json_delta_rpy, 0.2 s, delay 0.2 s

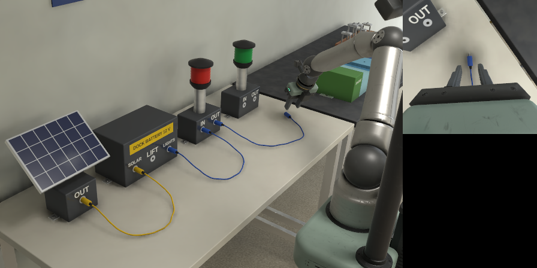R 486 -465 64, 39 -23 -89, -51 -86 0, 38. Camera -276 1196 900, 51 -71 -48, -80 -60 3

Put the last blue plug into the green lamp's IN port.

{"arm": {"position": {"x": 9.7, "y": -5.3, "z": -20.9}, "grip": 0.25}}
